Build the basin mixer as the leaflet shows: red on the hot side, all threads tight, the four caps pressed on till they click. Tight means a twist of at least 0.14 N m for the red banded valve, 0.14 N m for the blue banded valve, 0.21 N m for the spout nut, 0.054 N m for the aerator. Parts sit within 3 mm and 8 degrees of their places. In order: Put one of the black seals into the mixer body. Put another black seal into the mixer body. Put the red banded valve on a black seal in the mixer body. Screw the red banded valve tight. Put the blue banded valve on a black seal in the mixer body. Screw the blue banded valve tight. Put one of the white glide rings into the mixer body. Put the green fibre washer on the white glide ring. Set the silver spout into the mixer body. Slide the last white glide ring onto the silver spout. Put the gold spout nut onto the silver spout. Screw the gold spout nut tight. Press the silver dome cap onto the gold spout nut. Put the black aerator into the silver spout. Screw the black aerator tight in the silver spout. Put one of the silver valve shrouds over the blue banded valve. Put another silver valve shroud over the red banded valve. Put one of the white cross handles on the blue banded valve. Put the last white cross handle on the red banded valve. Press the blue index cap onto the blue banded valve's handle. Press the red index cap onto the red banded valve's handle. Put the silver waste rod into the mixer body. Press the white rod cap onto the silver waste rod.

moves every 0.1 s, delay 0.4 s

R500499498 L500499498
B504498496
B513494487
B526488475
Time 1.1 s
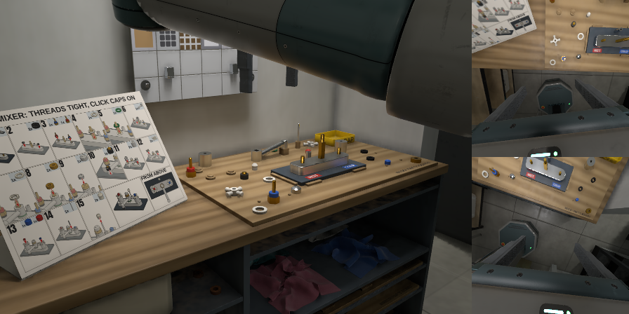C518 R626518491500600500570500571128e709462476 L518529449500600500570500571128e477488379

B537482464
B543478457
B545477455
B544478457
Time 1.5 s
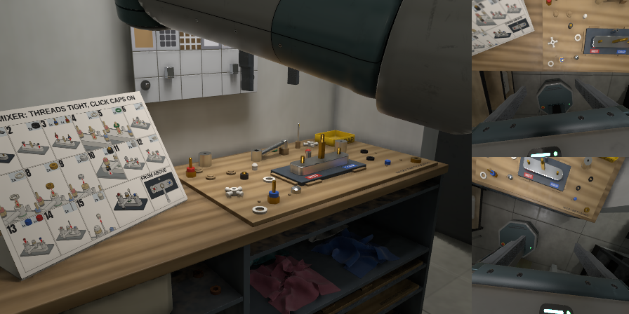C518 R630517495500600500573500568128e712462478 L520528457500600501573500568128e476488391

B538482462
B528487471
B516492483
hold
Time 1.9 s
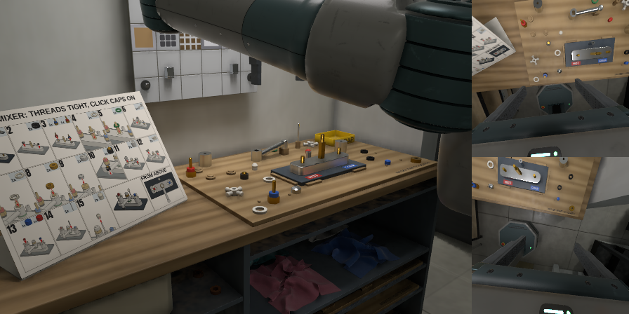C518 R641519513500600499580500559128e719462483 L527530488500600499581500559128e476488420

hold
hold
hold
hold
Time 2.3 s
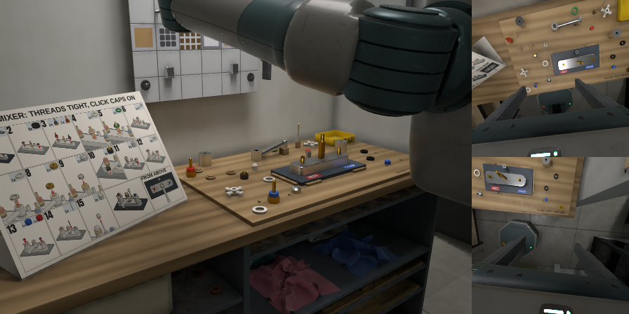C518 R649518521500600499585501553128e727462487 L534529505500600499585501553128e478487446

hold
hold
hold
hold
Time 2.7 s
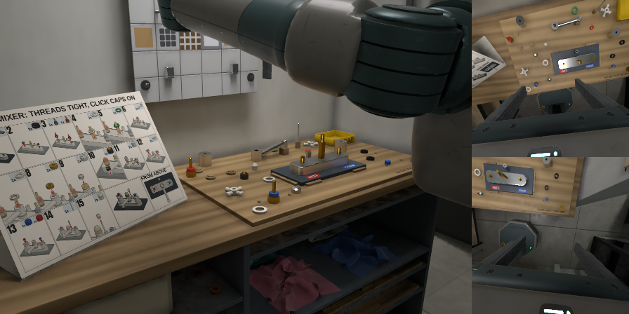C518 R649518520500600500585500553128e726462487 L534529504500600500585500553128e478488446

R500499499
R501500500500501500500
R503501499500502500500 L500500499
R506502499500503500500
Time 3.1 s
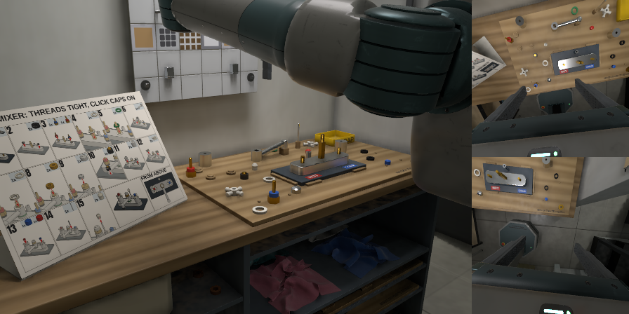C518 R649518520500600500585500553128e726462487 L534529504500600500585500553128e478488446

R508503498500504500500e506505496
R510504499500505501500e507506495
R512505499500506501500e509507493
R513506499500507501500e510511494
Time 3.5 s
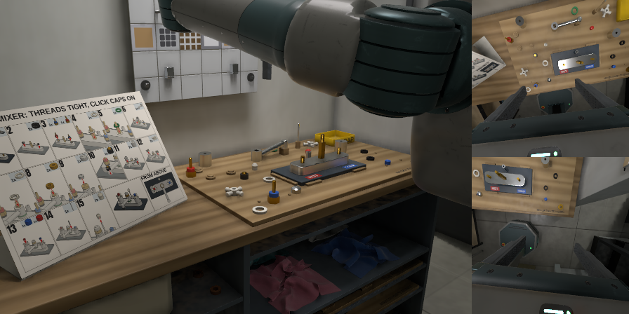C518 R650519521500600499585500552128e727463487 L534529505500600500585500553128e478488446

R515508498500507501500e510513494
R515510498500508501500e511515494
R516512498500509501500e512517494
R516514498499509501500e512518494
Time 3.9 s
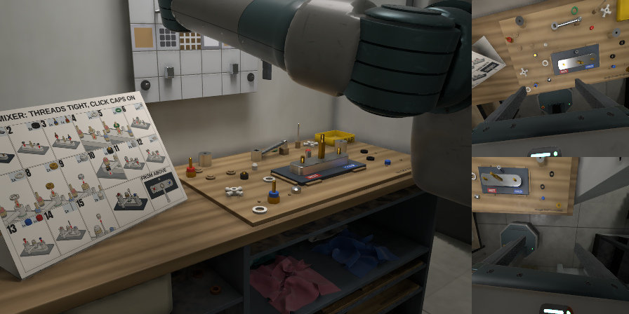C518 R654521521499600499589502546128e730466485 L534529504500600500585500553128e478488446

R515515497499509501500e512521495
R514517497499509501500e512524496
R512518497499509501500e511526498
R511520497499509501500
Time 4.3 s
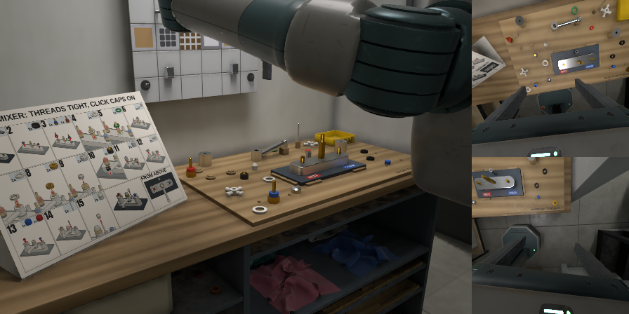C518 R658524521497600499592503539128e734470483 L534529504500600500585500553128e478488446

R508521497498509502500e509528500
R506522496498508502500e507529502
R503522496498508501500e506530505
R500522496498507501500e503531508
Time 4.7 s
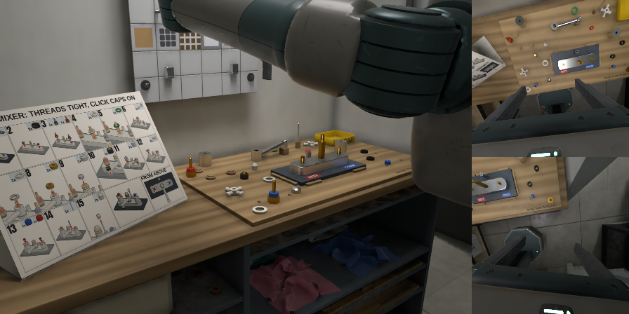C518 R663530520495600498596505528128e739481481 L534529504500600500585500553128e478488446

R497522497498506501500e501532511
R495521498498505500500e500532513
R493520498499505500500e496529515
R491519498499504500500e495529516
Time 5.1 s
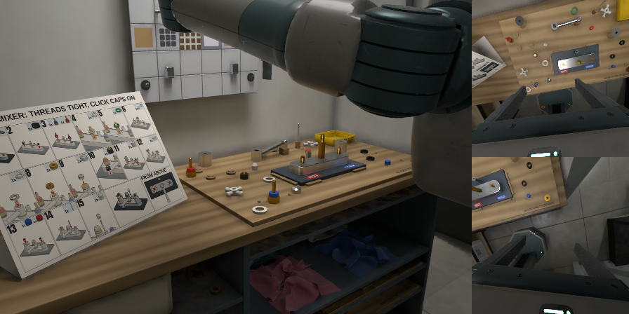C518 R664538520493600496598508519128e741489481 L534529504500600500585500553128e478488446

R489518498499504499500e494526517
R487516499e491524520
R486515499500502499500e490520520
R486513500501502498500e489518519
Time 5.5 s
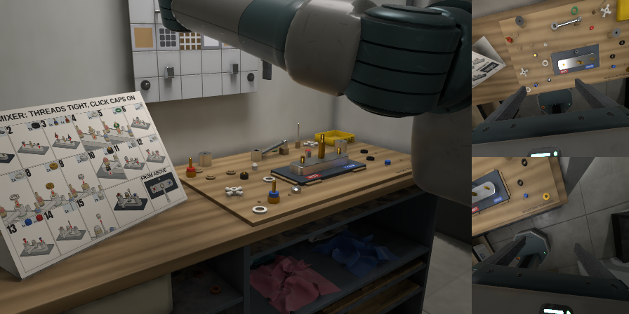C518 R663544519492600495599509514128e741496483 L534529505500600500585500553128e478488446

R486511500
R486509500501501498500
R487507500501501498500
R487506500502501498500e488509517
